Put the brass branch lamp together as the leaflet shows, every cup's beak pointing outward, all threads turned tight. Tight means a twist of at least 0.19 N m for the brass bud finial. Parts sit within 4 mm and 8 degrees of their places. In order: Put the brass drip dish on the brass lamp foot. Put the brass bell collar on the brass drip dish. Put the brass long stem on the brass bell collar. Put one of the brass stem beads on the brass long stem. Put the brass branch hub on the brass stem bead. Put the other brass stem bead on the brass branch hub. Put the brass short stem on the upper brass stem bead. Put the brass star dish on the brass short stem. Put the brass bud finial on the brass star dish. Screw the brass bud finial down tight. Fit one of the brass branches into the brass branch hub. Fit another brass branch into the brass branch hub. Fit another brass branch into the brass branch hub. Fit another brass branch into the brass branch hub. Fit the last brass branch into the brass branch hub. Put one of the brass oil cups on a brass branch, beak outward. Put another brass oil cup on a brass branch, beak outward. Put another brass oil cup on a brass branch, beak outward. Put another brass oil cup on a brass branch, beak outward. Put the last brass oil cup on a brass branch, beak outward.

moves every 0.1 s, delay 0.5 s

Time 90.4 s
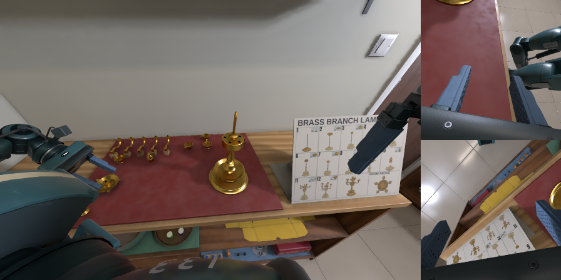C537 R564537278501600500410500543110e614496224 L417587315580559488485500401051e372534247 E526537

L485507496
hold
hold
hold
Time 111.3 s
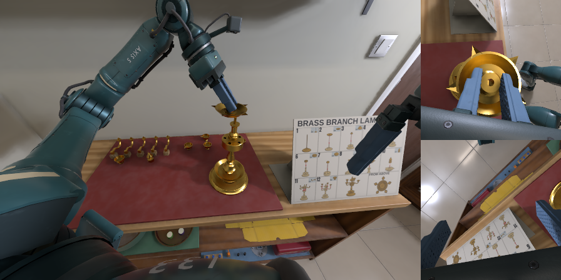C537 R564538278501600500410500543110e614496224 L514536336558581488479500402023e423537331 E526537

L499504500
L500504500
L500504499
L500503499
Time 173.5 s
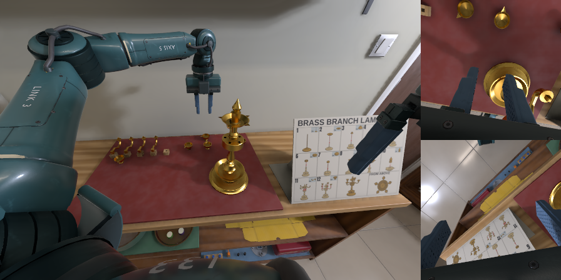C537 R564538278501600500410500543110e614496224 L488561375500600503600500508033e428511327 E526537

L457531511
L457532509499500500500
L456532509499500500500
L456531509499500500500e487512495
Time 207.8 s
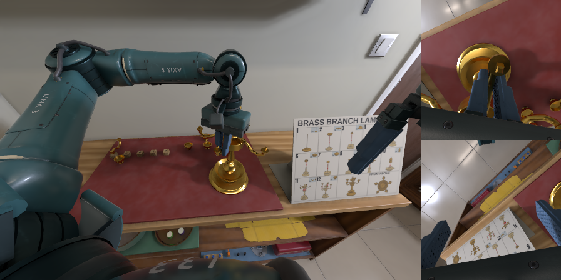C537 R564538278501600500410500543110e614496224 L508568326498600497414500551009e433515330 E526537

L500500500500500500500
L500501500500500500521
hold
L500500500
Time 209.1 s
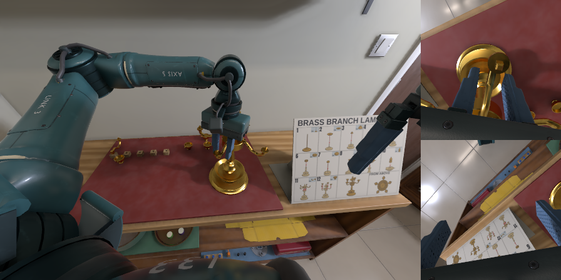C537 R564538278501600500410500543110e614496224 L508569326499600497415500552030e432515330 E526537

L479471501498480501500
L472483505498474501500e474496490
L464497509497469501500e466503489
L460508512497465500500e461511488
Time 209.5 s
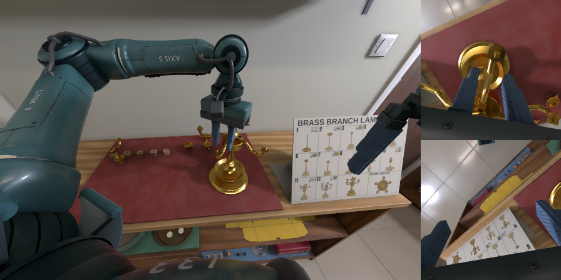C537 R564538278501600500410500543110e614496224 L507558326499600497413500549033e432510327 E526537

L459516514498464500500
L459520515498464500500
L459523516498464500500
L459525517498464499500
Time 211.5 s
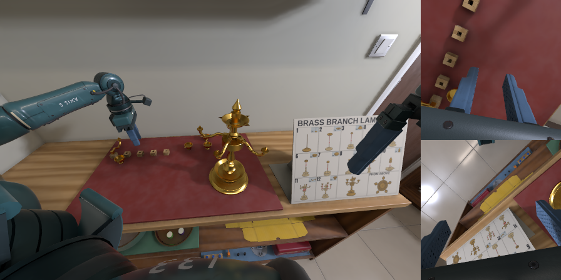C537 R564538278501600501410500543110e614496224 L422585363506600502542499409033e382540296 E526537

L459517526499464501500
L461514526500465501500
L469513520500472501500
L479508515500480501500
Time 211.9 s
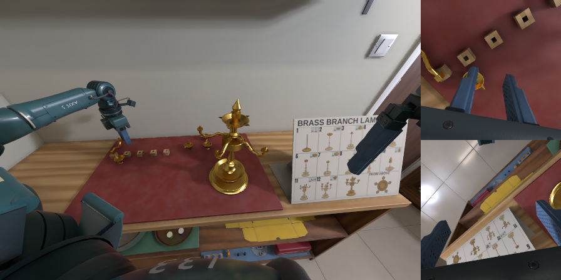C537 R564538278501600501410500543110e614496224 L403594374502600501583499445033e384539300 E526537

L490504509501490501500
hold
L500500501500500500500
hold
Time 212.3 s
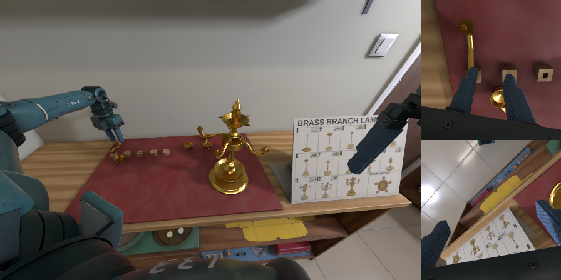C537 R564538278501600500410500543110e614495224 L386601384500600499600500495033e392536310 E526537

hold
L501509500
L500519500
L500522501500501500500
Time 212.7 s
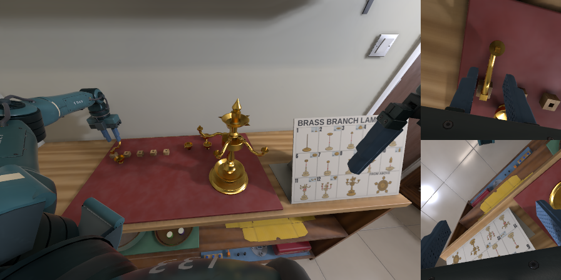C537 R564538278501600500410500543110e614495224 L382603387500600500600500509033e395537314 E526537

L500520501
L501517500
L500513500
L500507500
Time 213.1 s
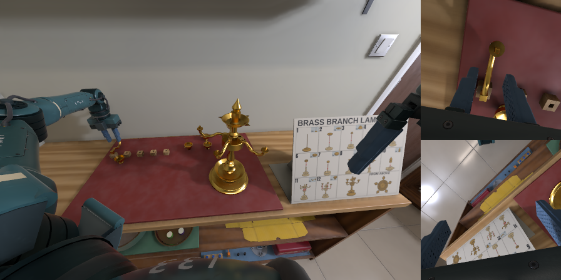C537 R564538278501600500410500543110e614496224 L382606387500600500600500509033e395538314 E526537

hold
hold
L499500500500500500467
hold
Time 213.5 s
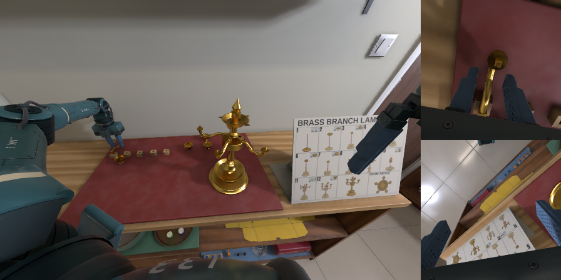C537 R564538278501600500410500543110e614495224 L382614387500600499600500508033e397541316 E526537

hold
hold
hold
hold
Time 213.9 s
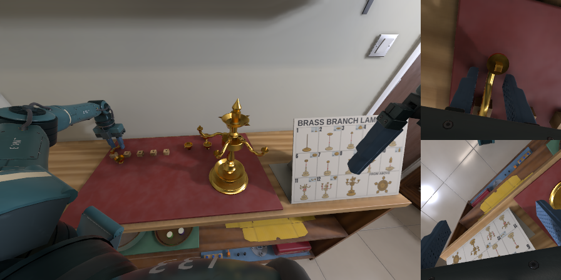C537 R564538278501600500410500543110e614495224 L382615387500600500600500508033e397541316 E526537

hold
hold
L501492500
L501483500
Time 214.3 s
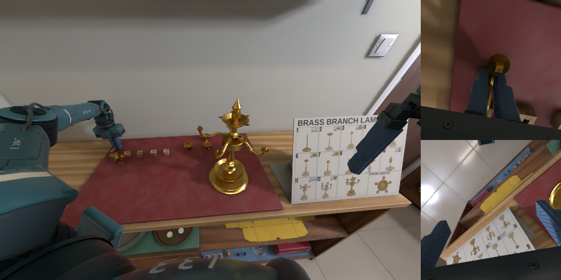C537 R564538278501600500410500543110e614495224 L382615387500600500600500508009e397541316 E526537

L502478500
L506477498500501500500
L518476493499504500500
L529474486499507499500
L537474481499509499500
L540476477498510500500
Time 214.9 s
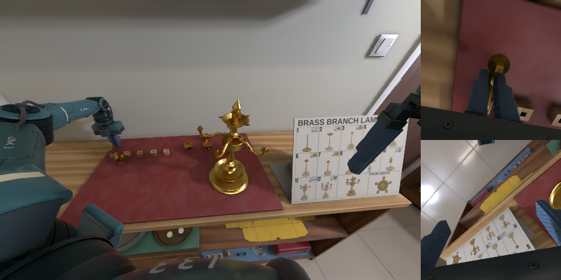C537 R564538278501600500410500543110e614495224 L382609387500600500600500508009e396539315 E526537

L542477475497511500500
L543478474497511499500
L543479474498510499500
L543480473498510500500
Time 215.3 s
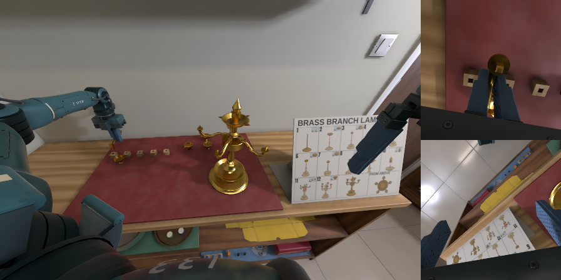C537 R564538278501600500410500543110e614495224 L393598382500600499600500498009e389536307 E526537

L543480473497510500500
L543480473497510500500
L543481473498510500500
L543481472498510500500
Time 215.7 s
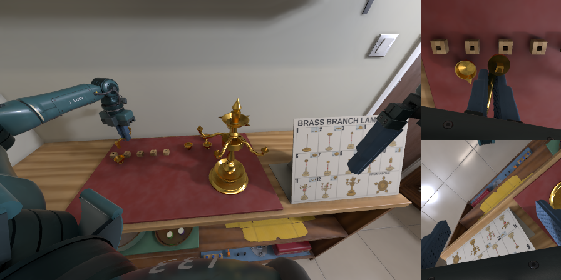C537 R564538278501600500410500543110e614495224 L412588371499600497598500482009e385537302 E526537

L542481472498510500500e508488509
L542481473498510500500e511485512
L542481473498510500500e513483513
L542482472498510500500e515482514
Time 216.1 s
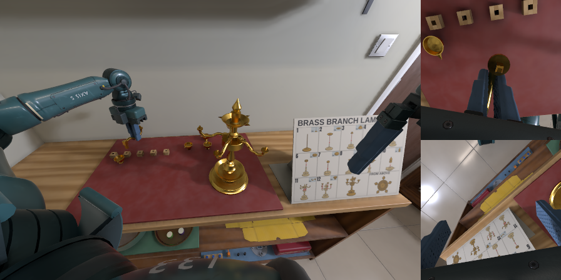C537 R564538278501600500410500543110e614495224 L428580360498600495595501469009e385536302 E526537

L543482472498509500500e519480516
L543482472499509500500e521478516
L542482472499509499500
L542481472499509499500
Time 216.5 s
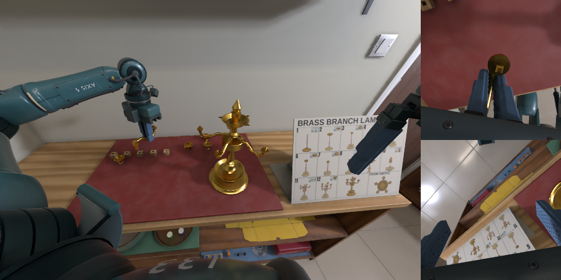C537 R564538278501600500410500543110e614495224 L449571347496600494589501454009e390530307 E526537

L542481473499508499500
L543482473500508499500
L543482473500508499500e536474511
L544483475501508499500e538473508
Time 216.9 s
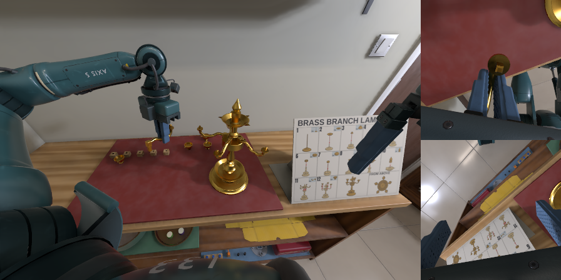C537 R564538278501600500410500543110e614495224 L467563335494600494581501442009e399521314 E526537

L546483477501508498500e541476507
L547485480501508497500e543479505
L550488488502509497500e545483504
L552492496502509497500e547488504
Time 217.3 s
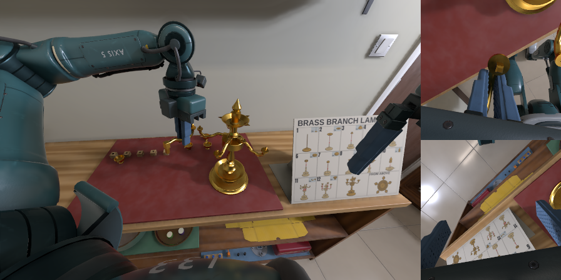C537 R564538278501600500410500543110e614495224 L486555323494600495573501432009e414510320 E526537

L552498507502510497500e546495504
L550503517502510497500e543502505
L545508526501509497500e538508505
L541512533501509498500e535512505
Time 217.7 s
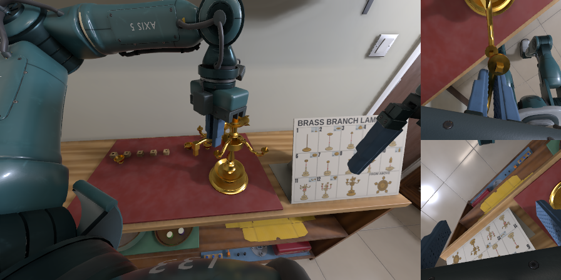C537 R564538278501600500410500543110e614495224 L507549314497600498564501423009e433500323 E526537

L536514538501509498500e533515505
L532515538501508498500e530515504
L524513532501506499500
L515509523501505500500
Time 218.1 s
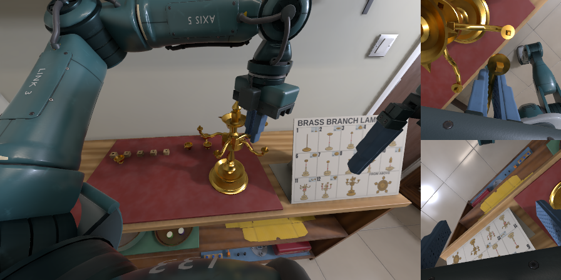C537 R564538278501600500410500543110e614496224 L526549318500600500553500415009e448500324 E526537

L507505513
hold
hold
L499500501
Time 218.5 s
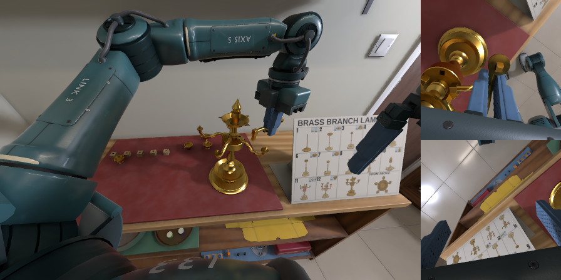C537 R564538278501600500410500543110e614496224 L542555333502600500542499409009e463505326 E526537

hold
hold
hold
hold
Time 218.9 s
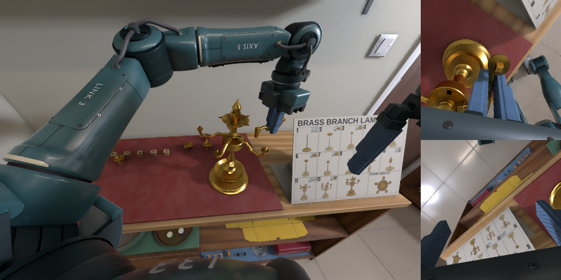C537 R564538278501600500410500543110e614496224 L544557338502600501539500408009e468508326 E526537

hold
L494502509
L488504518
L485506522
L485508521
L488510517
L492511512
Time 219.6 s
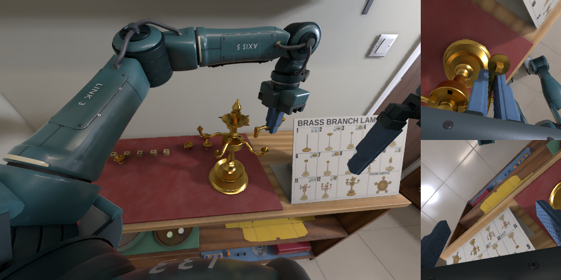C537 R564538278501600500410500543110e614496224 L544557338502600501539500408009e468508326 E526537

L496509507
L499506502500501500500
L500504499
L500504499
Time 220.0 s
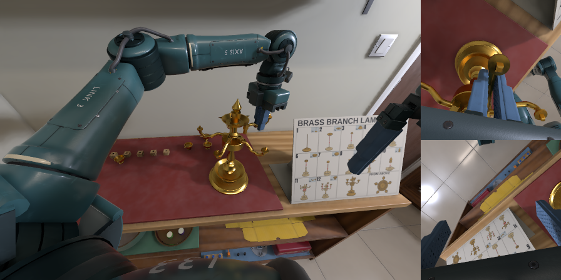C537 R564538278501600500410500543110e614496224 L538560347502600501539500408009e463511328 E526537

L500504500
L500503500
L500502500
hold
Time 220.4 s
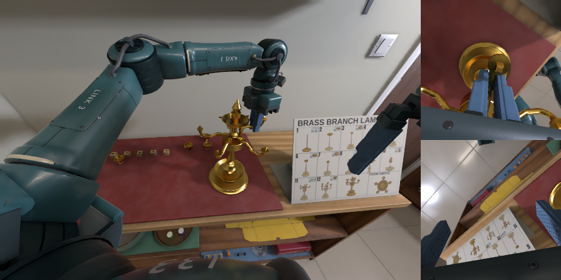C537 R564538278501600500410500543110e614496224 L536564350502600501538500408009e462513330 E526537

hold
hold
L500501500
L500502500
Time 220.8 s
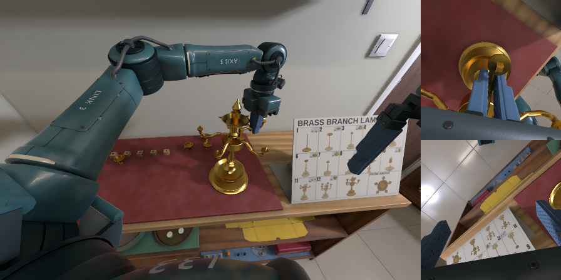C537 R564538278501600500410500543110e614496224 L536565350502600501538500408009e462514330 E526537

L500502500
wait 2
L500503500
L500506500
L500507500
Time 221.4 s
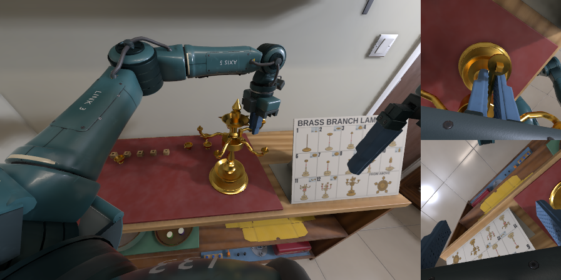C537 R564538278501600500410500543110e614496224 L536566350502600501538500408009e461514330 E526537

L500506500
hold
L500501500
hold
hold
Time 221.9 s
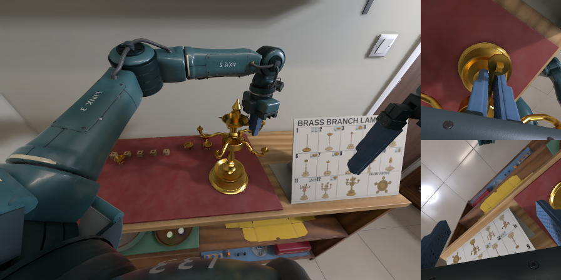C537 R564538278501600500410500543110e614496224 L536568350502600501538500408009e461515330 E526537

L500500500500500500521
hold
hold
hold
hold
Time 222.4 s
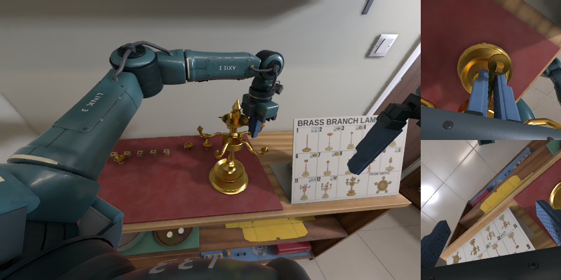C537 R564538278501600500410500543110e614496224 L536569350502600501538500408009e461515331 E526537

hold
hold
hold
L500492500
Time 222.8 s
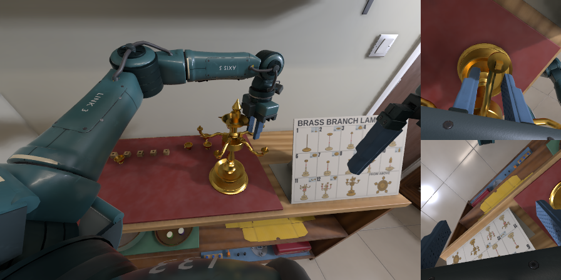C537 R564538278501600500410500543110e614496224 L536569350502600501538500408030e461515331 E526537

L500484499
L499480499500498500500
L498480500500495500532
L498480503500489500500
L497479507500485500500
L495482513500483500500
L493487521501482500500
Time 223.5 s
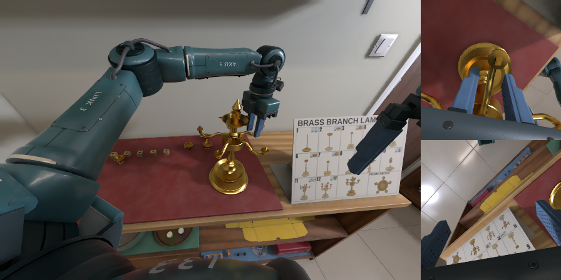C537 R564538278501600500410500543110e614496224 L536566350502600501539500408030e461514330 E526537

L491494529501482500500
L488500536500482500500
L484508541500482500500
L482515542501482500500
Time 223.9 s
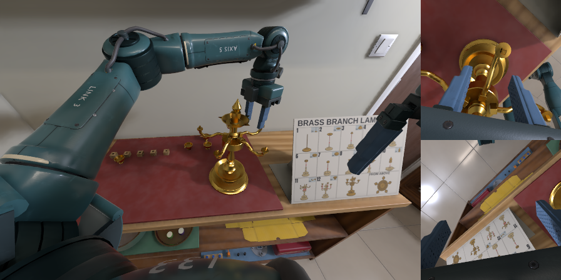C537 R564538278501600500410500543110e614496224 L535556352502600501555500416057e461509328 E526537

L479522538501482500500
L477527532500483500500
L475530525500482500500
L474532519500482500500
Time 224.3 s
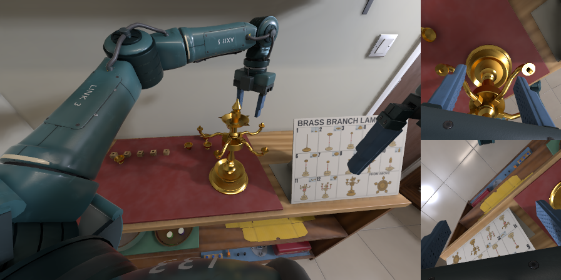C537 R564538278501600500410500543110e614496224 L530554366502600502576500435062e463511329 E526537

L473534513500483500500
L473536510499482500500e480511505
L474537507499482500500
L474539506499482500500
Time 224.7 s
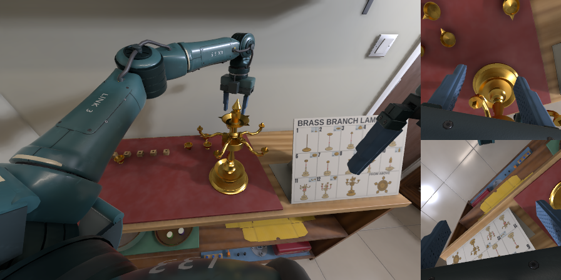C537 R564538278501600501410500543110e614496224 L522563380501600502589500455062e463516331 E526537

L474540506499483500500
L476541506499483500500
L482534506500486500500
L487525505500491500500
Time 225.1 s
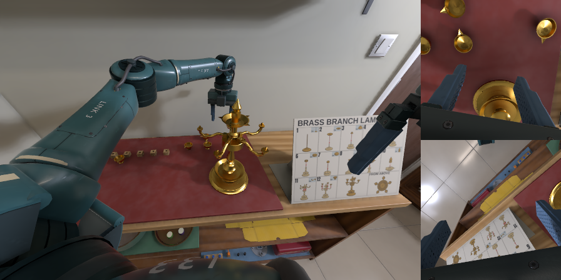C537 R564538278501600500410500543110e614496224 L509580387500600501599500485062e453524334 E526537

L494512503500495500500
L498504501
hold
hold
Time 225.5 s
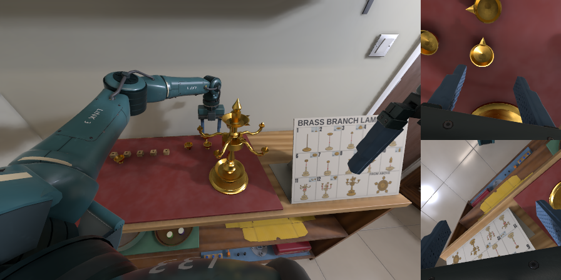C537 R564537278501600500410500543110e614495224 L499595389500600500600500508062e447529335 E526537

L501508496
L502517493500501500500
L501522495
L500522498
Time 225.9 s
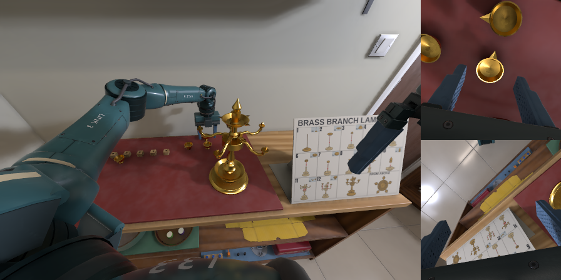C537 R564537278501600500410500543110e614495224 L495602391500600500598500517062e446533335 E526537

L501519500
L500515500
L500508500
hold
